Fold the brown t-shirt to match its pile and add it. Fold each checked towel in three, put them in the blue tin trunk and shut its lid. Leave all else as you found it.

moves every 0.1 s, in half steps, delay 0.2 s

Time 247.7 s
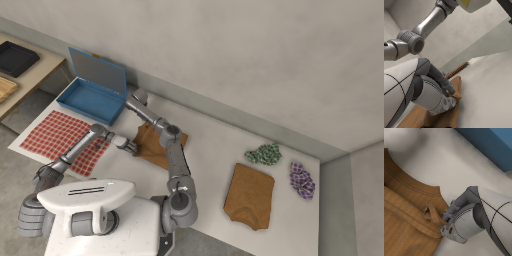C561 R465783415563574476431567526006t517540634i524561635m507562635r489562631e503715353 L445783355563574476431567527005t517460634i525438635m506438635r488438631e353754303

R503498496t500498500i500502500m500502500r500503500 L502498499t500501500i500498500m500497500r500497500
R501498497t500499500i500501500m500501500r500501500 Lt500501500i500499500m500499500r500499500
R498498496t499497500i500504500m500504500r500504500 L499498498t499504500i500496500m500496500r500496500
Rt500499500i500501500m500501500r500501500 L497498499t500501500i500499500m500499500r500499500
R498496496t499497500i500503500m500504500r500504500 L497498499t499503500i500496500m500496500r500496500
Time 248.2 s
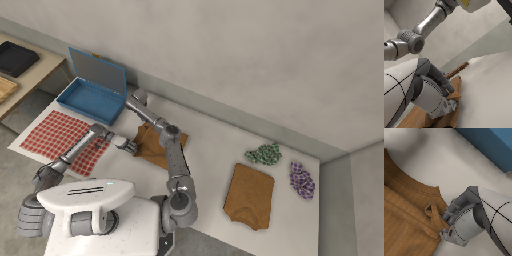C561 R465783415563574476431567526017t516534634i525567635m507567635r489568631e502715353 L445784355563574476431567527016t516465634i525434635m507433635r488433631e353754303

R497496499t500499500i501500500m500501500r500501500 L498498501t500501500i500499500m500499500r500499500
R497496499t499496500i500504500m500504500r500504500 L496498502t499504500i500496500m500496500r500496500
R496496497t500499500i500501500m499500500r499500500 L496496500t500501500i500499500m499500500r501500500
R495494498t499497500i500504500m500503500r500503500 L496496500t499503500i500497500m500497500r500497500
R496494500t499495500i500505500m500505500r500505500 L496496500t499505500i500495500m500495500r500494500
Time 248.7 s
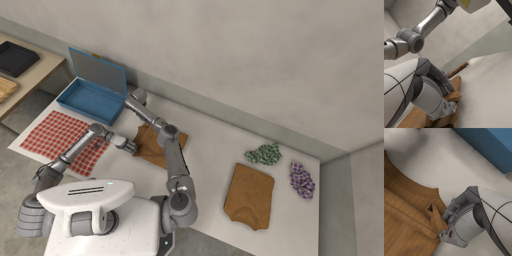C561 R464783415563574476431567526022t515532634i525569635m507570635r489571631e500714353 L444783356563574476431567527022t515468634i525430635m507430635r488430632e353754303

R496486500503500505500 L492488502501500506500i500495500r500494500
R494474497506500515500 L491474505506500515500
R497462495508500525500 L494460505509500522500
R500454496511500530500t500501500i500499500m500499500r500499500 L498452505510500528500t500499500i500501500m500501500r500501500
R503456494511502530500 L502454504511500530500t500499500m500501500
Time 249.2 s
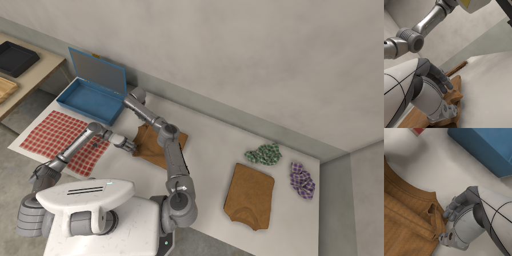C561 R461780416559577478428563528035t514525634i525576635m507576636r489577631e502714353 L441781357559578478428563528034t514474634i525424635m507424635r489423632e351751304

R508462489509502527500t500502500 L508462503512500528500t500498500
R511470483508500525500t500502500i500499500r500498500 L514468502510500524500t500498500i500501500r500502500
R517472480508500525500t501507498i500497499m500498499r500497500 L522470502508500525500t500494499i500503500m500502500r500504500
R525474474508500525500t500502500i500498500m500498500r500499500 L528470501510500524500t500498500i500502500r500502500
R529476469508500525500t500503500m500499500r500497500e577526474 L533472499510500524500t500496499i500502499r500503500
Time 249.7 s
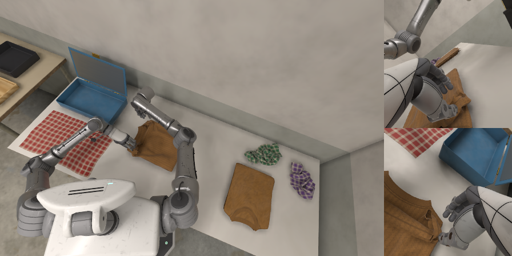C561 R461771415538592486415540533032t515527634i525575635m507575635r489576631e524720352 L441771359538592486415540533032t515473634i525425635m506425635r489424632e346742312

R534480465508500525500t499497501i500501501r500500501 L539476498509500522500t500502500i500501500r500501500
R537482463507500523500t500501500i500498500m500497500r500498500 L546478497509500522500t500501500r500502500
R530488471504500516500t500504499i500497499m500498499 L534486496506500517500t500494498i500504499m500503499
Rt500499500i500499500m500499500 L514494497t501485497i499508498m500505499
Rt500501500i500499500r500499500 Lt501481495i499510497m500505498
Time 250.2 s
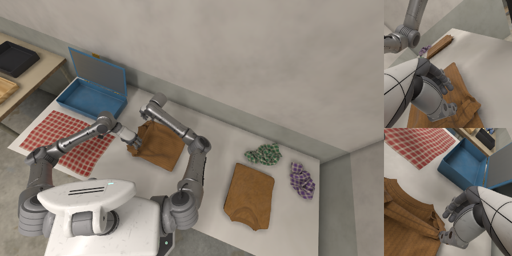C561 R467765407516598495408517535028t515529634i525573636m507573635r489573632e545728344 L449765359516598494408517535027t515471634i525428635m506427635r489428631e351735323

R496500497500500500500t500506499i500496500m500498500 Lt499507502i500496501m500499501
Rt501513497i499493498m500496499 L499498498t498512503i501494502m500498501
Rt500498500i500501500m500499500 Li501494502
Ri500503501
hold
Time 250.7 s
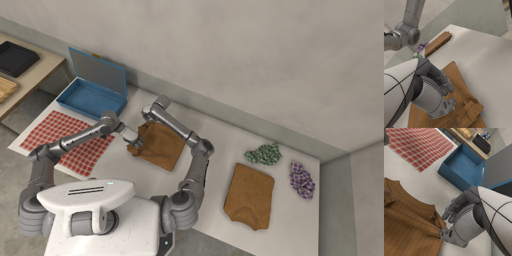C561 R469765406513599495407514535016t516537633i525568635m507570635r489571631e548729342 L451765359513599495408514536019t516466633i524430635m506429635r489429631e352734325

R507498496t499496501i500502500m500501500r500501500 L508500494501500502500i500499500m500499500r500499500
R535500489501500506500 L534500483501500506500
R562500481501500511500m500502500 L557500471500500509500t500501500m500499500
R577500478502500512500t500499500i500501500r500501500 L572500465501500511500i500499500m500499500r500499500
R577502478502500512500t500499500i500501500r500502500 L573502467501500511500t500502500i500499500m500499500r500498500
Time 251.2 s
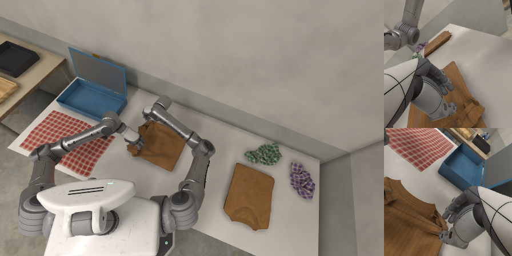C561 R472765405512599496407513535025t515530634i525571635m507571635r489572631e551730340 L453765358511599495407512536025t515470634i525429635m507429635r489428631e355735326

R575506479501500511500r500501500 L570504466500500509500i500499500m500499500
R572506478501500511500t500498500i500502500m500501500r500501500 L568506467502500508500t500502500i500498500m500498500
R574506478503500510500r500501500 L568506467502500508500
R575506475503500510500m500502500r500502500 L570506466502500508500t500502500r500499500
R575508475501500511500t500499500i500501500 L570508466502500508500i500499500m500499500
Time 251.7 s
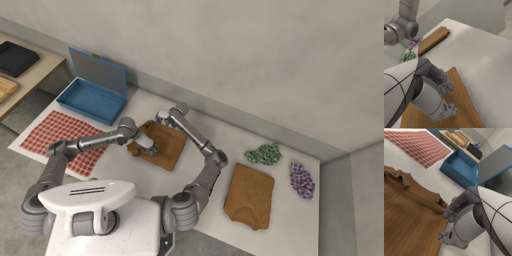C561 R491766400501600497407502535028t515529634i525573635m507573635r489574631e568733327 L472766350502600496407503536028t515472634i525427635m507427635r489426632e370736333

R575512475501500511500 L570512466502500508500
R577516476501500511500 L570514466502500508500
R577520474501500511500 L569518464502500508500
R576526472501500511500 L570524466501500506500
R577530471503500510500 L572530465501500506500
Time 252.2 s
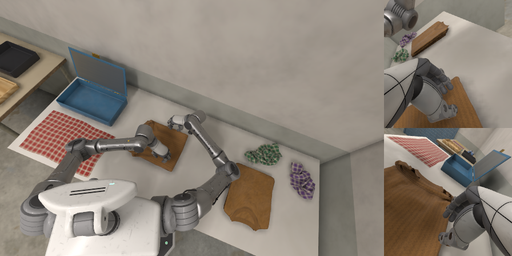C561 R511769394491600500407491535032t515527634i525575635m507575635r489576631e583734312 L491769341493600497407495536032t515473634i525425635m507425635r489425632e389738337

R580534472503500510500 L572534465503500505500
R569532473502500508500 L563532470503500505500
R539518484 L536518482
R511504494
hold
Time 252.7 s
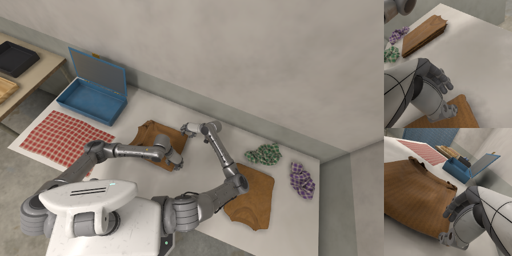C561 R532778387481598502408481535032t515527634i525575635m507575635r489576631e592734297 L510778333486599497407488536032t515473634i525425635m507425635r489425632e409739336

hold
R498498496500500500500
Rt500499500i500501500m500501500 Li500499500m500499500r500499500
R496504500 L496504497
R489510506r500501500 L489510497t500501500r500499500
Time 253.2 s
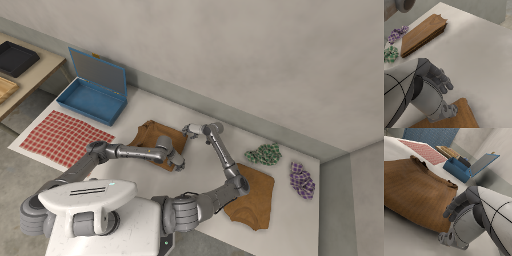C561 R533778387481598502408481535032t515527634i525575635m507575635r489576631e592734296 L511778332486599498407488536032t515473634i525425635m507425635r489425632e410739336

R485514510t500499500 L484516499r500499500
R486514507t500499500i500501500m500501500r500501500 L484516499t500501500i500499500m500499500
R489514506t500499500r500501500 L488516499t500501500r500499500e494512489
R493514504t500499500 L493514499
R496514500 L495514498
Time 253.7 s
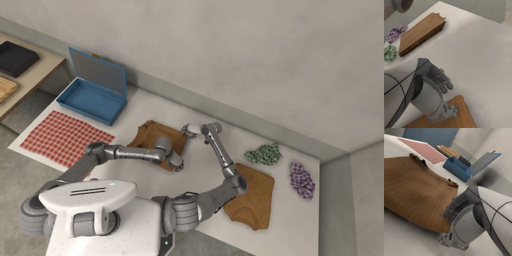C561 R531782388480598502408481535034t515526634i525576635m507576635r489576631e590736298 L509782332486599498407488536034t515474634i525424635m507424635r489424632e408741335

R496514497 L495514498
R496512497 L497514499
R497512499 L497512499
R497512499 L497512499
R497512499 L496512497
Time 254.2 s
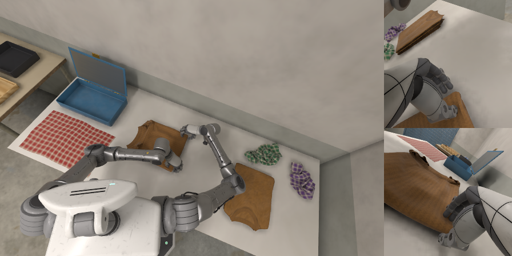C561 R530786389480598502408481535035t514525634i525576635m507577635r489577631e588738298 L508786332486599498407488536035t514475634i525424635m507423635r489423632e407743333

R496510497 L496512497t500501500
R496510497 L497512499
R497508499 L497508499
hold
Lt500501501
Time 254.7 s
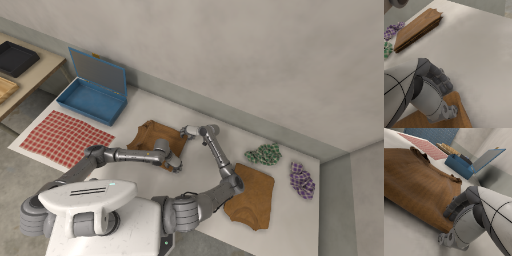C561 R530789389480598502408481535035t514525634i525576635m507577635r489577631e587739298 L508789333486599498407488536035t514475634i525424635m507423635r489423632e407744332

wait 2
Rt500500501i500499500m500498500r500498500 Lt500499500i500501500m500501500r500502500
Rt500502500m500499500r500496500 L496502500t500496499i500502500r500504500
R496504500t501509498i500495499m500497499r500495500 Lt501489498i499506499m500503499r500506500
Rt501518496i499491498m500495499r500496500 L496502500t502481496i499509498m500505499
Rt502521494i499488497m500494498r500497500 Lt502478494i499511497m500506498
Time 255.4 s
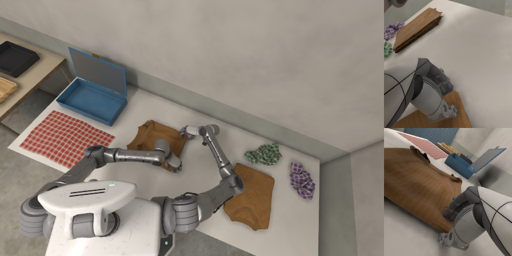C561 R530789389481598502408482535034t514526634i525576635m507576635r489575631e587739298 L507789332486599498407487536034t514474634i525424635m507424635r489425632e407744332

R498500496t501516495i499490498m499494499r500498500 Lt499505501i501499501m500501501r500499500
Rt500510497m499495499r500497500 Lt499502501i500498501m500499501r500501500
Rt499506499i499493499r500497500 Lt499497499i500502500m500501500r500504500
R499502498t499507498i499491498m500494499r500497500 L497502499t501485496i499509498m500505499
R497502499t499508498r500497500 L496502500t501484495i499509497m500506498
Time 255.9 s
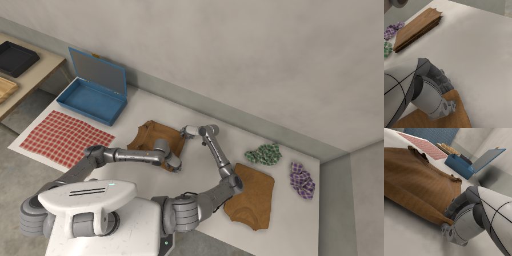C561 R530789389480598502408481535010t518544630i524569634m506571634r489570631e587740298 L507789333486599498407488536019t516465633i524430635m507428635r489429632e406744332

R497502499t500509497i500490497m500493499r500497500 Lt501485495i499507498r500502500
Rt500509497 Lt500487496i499506498m500504499r500503500
Rt500509497i499490497r500498500 L499502498t500488496
R499502498t500509497m500494498 Lt500487495i500507498
Rt500510496i499490497m500493498 Lt501486495i500508498m500503499r500502499
Rt500510496r500499500 L496502497t501486495
R498504496t500510496i499490497 Lt501486495m499503499r500502500
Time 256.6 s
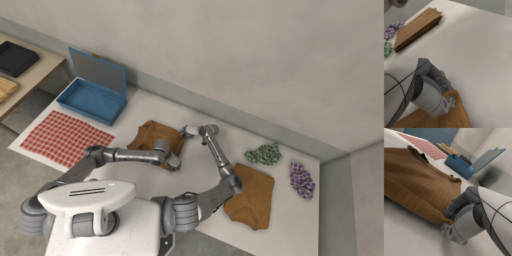C561 R529789390480598502408481535006t518545631i524567634m506568635r489564631e586740299 L507789333486599498407488536006t517458632i524436633m507434633r489434632e406744332

Rt500510496i499489497r500499500 Lt501486495i499508498m499504500r500502500
Rt500510496r500499500 Lt501486495
R499504498t500511496m500493498 Lt501485494i499509497m500504499
Rt500511496r500499500 Lt501484494i498510497m500505498r500503500
Rt500511496 Lt501484494
Rt500511496i498489497 Lt501484494
Rt500512496 Lt501484494
Rt500512496m500493498r500499500 Lt501484494
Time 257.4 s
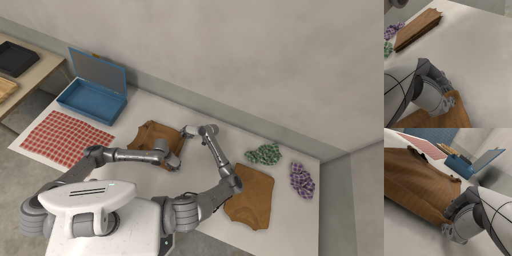C561 R529789390480598502408480535005t518545631i525565635m507567635r489562631e586740299 L507789333486599498407488536005t517457632i524437634m506436634r489437632e406744332

Rt500512495i499489496 Lt501484494r500502499
Rt500513495i499488496m500492498r500498500 Lt501484494
Rt500513495 Lt501484494
Rt500513495 Lt501483494
R498500496t501513495m499492497 L497498499t501483494i499511497
R496490497t501513495i498488496 L495488498502500499500t501483493i499511496
R495480498t501513495 L493480499t501483493m500506498r500502500
R493472499501500497500t501513495 L493474499503500501500t501483493i499512496
R493468499t501514495i499488496 L493470499503500501500t501483493r500502500
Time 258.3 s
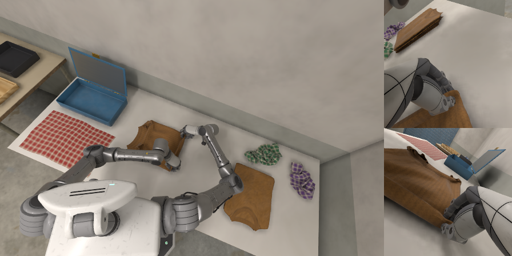C561 R529788390480598502408481535004t518545631i525565635m506566635r489560631e586739299 L506788333486599498407488536005t517457633i524436635m506436634r489438632e405744332

R493468499t501514495r500499500 L493470499t501483493
R494470501t501514495 L493472499502500499500t501482493m500506498r500502499
R494470501501500497500t501514494m500492497 L493470499t501482493
R494470501t501515494i498488496r500499500 L493470499503500501500t501482493
R493470499t501515494 L495472498t502482493i498512496
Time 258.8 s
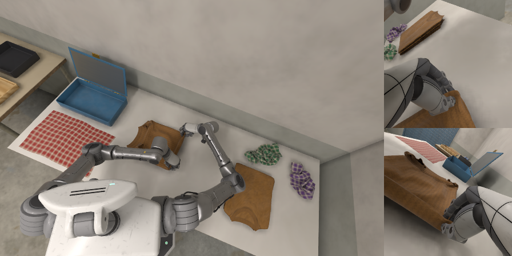C561 R527782390481598503408482535003t518545632i524564635m506565635r489560631e588737300 L505782334486599500407487535004t517457633i525437635m506436634r489439632e404742335

R495476498t501515494 L496478497t502481493
Rt501515494i499487495 L497488499t502481493r500502500
Rt501515494 Lt502481492m500507498
Rt501515494 Lt502481492i498513495
Rt501515494 Lt502481492
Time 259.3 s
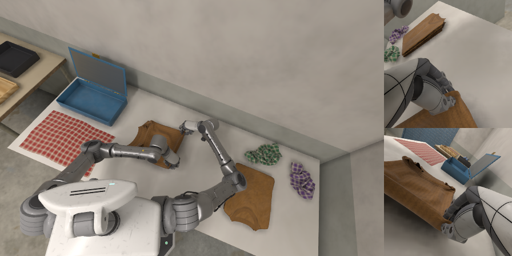C561 R526775391482598503408483535003t518545632i524564635m507564635r489559631e589735301 L504775334486599501407486535004t517457633i524437635m507436635r489440632e404739337

Rt501515494 Lt502480492m499507497r500502499
Rt501515494 Lt502480492
R497496499t501515494 Lt502480492
Rt501515494 Lt502480492
Rt501515494 Lt502480492
Rt501515494 Lt502480492
Rt501515494 Lt502480492
R495496498t501515494 L496494497t502480492
R485476501t501515494 L485474501t502480492
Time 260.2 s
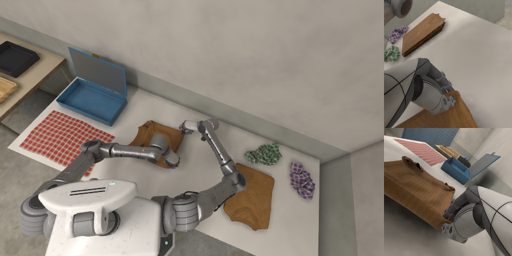C561 R526775391482598503408482535003t518545632i525564635m507565635r489559631e589735301 L504775334486599501407486535004t517457633i524437635m506437635r489441632e404739337

R472450508499502498500t501515494 L471452508t502480492
R467436510t501515494 L463440510t502480492
R466436509t501515494 L463436510t502480492
R471438506501502497500t501515494 L466438509t502480492
R475438504t501515494 L469438505t502480492
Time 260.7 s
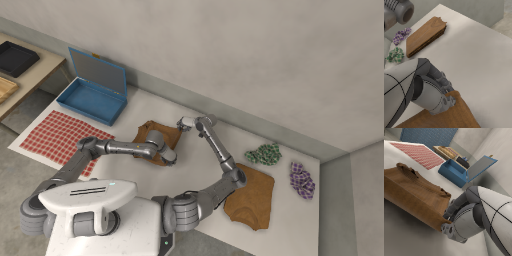C561 R521765393483599502408483536003t518545632i525564635m507565635r489559631e589732305 L498766336486599501407487535004t517457633i524437635m506437635r489441632e400735339

R476438501499502498500t501515494 L471440504501500502500t502480492
R478438500497502499500t501515494 L471438504t502480492
R483440498499502498500t501515494 L471440504t502480492e487474514
R488440495499502498500t501515494 L472440503t502480492
R492438493499504498500t501516494 L476442501500502500500t502480492
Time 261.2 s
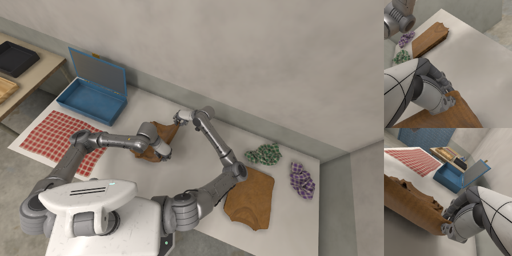C561 R515750394485599502409486538003t518545632i525563635m507565636r489559631e588726312 L490749338486599502407486535004t517457633i524437635m506437635r489441632e394727344

R495440491498504496500t501516494 L475440499t502480492
R495440487498506496500t501516494e503478514 L473440496499502498500t502480492
R494440483498508496500t501516494r500499500 L472442494498504496500t502480492
R494440480498508496500t501516494m499492497 L474442493498506496500t502480492
R496440479498508496500t501516493 L475442491498508496500t502480492
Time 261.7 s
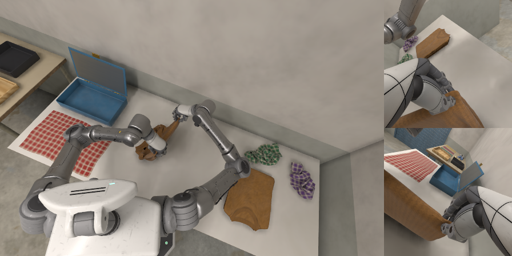C561 R514734392488599501410488542003t518545632i525564635m507565636r489559631e590719316 L484734338487599502408487537004t517457633i524437635m506437635r489441632e390719348

R495442478498510496500t501516493i498487495 L476442488498508496500t502480492
R496444475498510496500t501516493m500491496 L477444487498508496500t502480492
R495444473500510496500t501516493 L481444485498506496500t502480492
R495444473500510496500t501516493 L485444483498506496500t502480492
R500444473498510496500t501516493 L488446481498506496500t502480492e504478507
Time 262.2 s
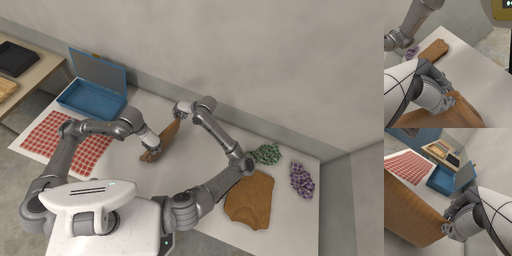C561 R513721387491600501413492549003t518545633i524564635m506564636r489558631e592711317 L478721336491600502410491543004t517457633i524437635m506437635r489441632e387712351

R503446471498508496500t501516493 L493446481498508496500t502480492
R506446468498508496500t501516493 L493448479498508496500t502480492
R511448465497510495500t501516493 L495448478499506494500t502480492
R516448460497510495500t501516493 L496448475499506494500t502480492
R518448457499508494500t501516493 L500450473498508496500t502480492
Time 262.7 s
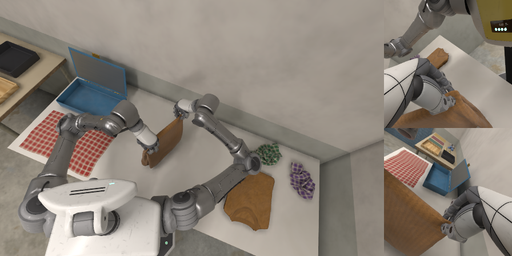C561 R514706380495600501418495557003t518545632i524563635m506564636r489558631e595701317 L476706332495600501413495548004t517457633i524437635m506437635r489441632e387704353

R520450456500508496500t501517493 L503450471498508496500t502480492
R521452458500510496500t501517493e517466480 L503454471500506496500t502480492
R514468470t501517493e508478489 L501470479498504496500t502480492
R503486487t501517493e500492500 L497488490499502498500t502480492
R497498499497500499500t501517493e497502506 Lt502480492
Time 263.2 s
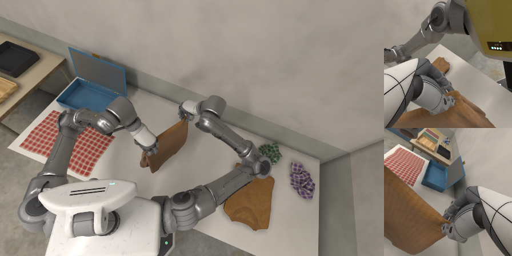C561 R520693368500600501423499564003t518545632i524563635m506564636r489558631e601690312 L477693325500600501416499554004t517457633i524437635m506437635r489441632e391696355

Rt501517493 Lt502480492
Rt501517493 L499498498t502480492
Rt501517493 Lt502480492
Rt501517493 Lt502480492
Rt501517493 Lt502480492 B500499496
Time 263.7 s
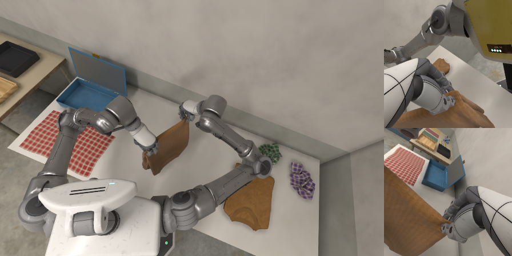C561 R520692368500600500423500564003t518545632i524563635m506564636r489558631e601689312 L477692325500600500416500555004t517457633i524437635m506437635r489441632e391695356

Rt501517493 Lt502480492 B501497489
Rt501517493 Lt502480492 B503495480
Rt501517493 Lt502480492 B504493471
Rt501517493 Lt502480492 B505491462
Rt501517493 Lt502480492 B505489454
